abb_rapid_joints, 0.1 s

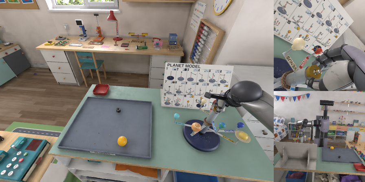R joints 121 94 74 115 -117 -85 57, 436 -417 1029, 0 0 -100, 78 -63 0, 22, tips 12 21 104, 20 56 105, 5 56 105, -8 35 47. Torso joints 760. Base. Head -8 41. Camera 134 -15 1441, 75 -10 -66, -14 -99 0
MoveAbsJ [121.3,94.4,74.2,114.9,-117.5,-85.3,57.4], vmax, fine, tool0;
g_MoveTo 21.8;
Set_thumb [12.1,21.5,104.2];
Set_index [20.1,55.8,105.3];
Set_middle [5.3,56.0,105.2];
Set_ring [-8.3,35.5,47.3];
Set_torso [759.7];
Set_base [0.0,0.0,0.0];
Set_head [-8.0,40.9];

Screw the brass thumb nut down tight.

MoveAbsJ [122.0,96.9,74.6,113.6,-112.2,-79.7,43.1], vmax, fine, tool0;
g_MoveTo 24.3;
Set_thumb [12.1,19.5,104.1];
Set_index [20.1,57.8,105.3];
Set_middle [5.4,58.0,105.2];
Set_ring [-8.3,33.9,47.6];
